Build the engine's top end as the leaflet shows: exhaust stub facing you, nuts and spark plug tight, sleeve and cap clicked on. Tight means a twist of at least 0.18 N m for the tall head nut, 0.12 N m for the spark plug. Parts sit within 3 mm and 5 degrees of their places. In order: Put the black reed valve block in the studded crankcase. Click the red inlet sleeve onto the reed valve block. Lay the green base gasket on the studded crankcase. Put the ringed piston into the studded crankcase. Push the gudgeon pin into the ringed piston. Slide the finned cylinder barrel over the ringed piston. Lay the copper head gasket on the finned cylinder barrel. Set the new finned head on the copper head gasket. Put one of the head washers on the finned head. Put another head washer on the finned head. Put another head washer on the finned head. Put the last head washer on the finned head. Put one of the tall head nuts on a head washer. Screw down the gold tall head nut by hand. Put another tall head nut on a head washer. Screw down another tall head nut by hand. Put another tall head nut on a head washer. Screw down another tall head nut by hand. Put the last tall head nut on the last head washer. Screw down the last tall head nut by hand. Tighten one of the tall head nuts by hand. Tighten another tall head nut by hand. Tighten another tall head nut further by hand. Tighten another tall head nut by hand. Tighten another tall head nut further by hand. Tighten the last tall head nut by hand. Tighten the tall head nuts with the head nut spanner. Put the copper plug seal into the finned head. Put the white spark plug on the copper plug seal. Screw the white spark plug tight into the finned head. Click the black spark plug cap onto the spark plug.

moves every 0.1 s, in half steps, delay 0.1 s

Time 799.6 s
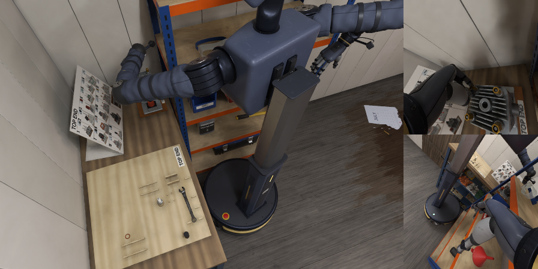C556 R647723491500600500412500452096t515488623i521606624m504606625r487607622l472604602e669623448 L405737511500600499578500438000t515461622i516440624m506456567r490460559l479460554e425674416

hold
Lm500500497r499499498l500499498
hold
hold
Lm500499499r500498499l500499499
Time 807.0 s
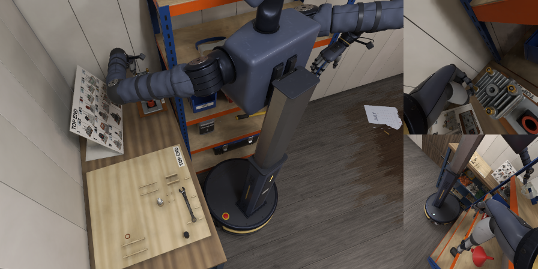C556 R647723491500600500412500452096t515488623i521606624m504606625r487607622l472604602e669623449 L404736511500600499506499400000t514457621i517442624m506455562r490457556l478458550e423669413

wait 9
Lt512456464i513553456
hold
hold
hold
L499502502500500500500
hold
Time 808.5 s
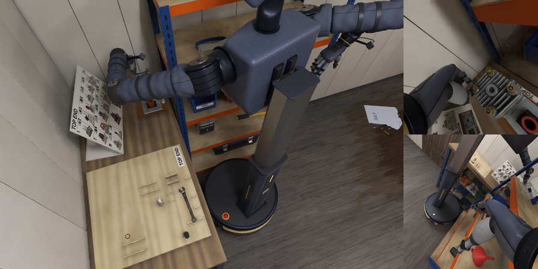C556 R647723491500600500412500452096t515488623i521606624m504606625r487607622l472604602e669623449 L404736511500600500506500400000t512457621i516439624m506455562r490457556l478458550e423669413

Li514556455
hold
hold
L499502502
hold
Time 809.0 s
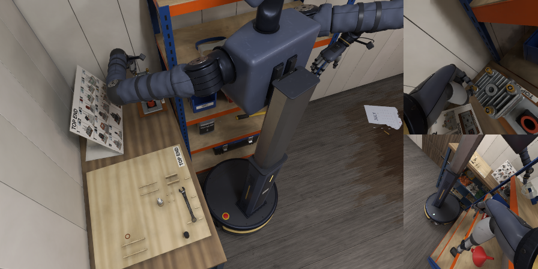C556 R647723491500600500412500452096t515488623i521606624m504606625r487607622l472604602e669623449 L405736511500600500506500400000t511457621i516438625m506455562r490457556l478458550e423669412

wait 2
Lt509468481i508543476
Lt502492497i501512497
Lt500501500i500499500
Lt501500499i500496500
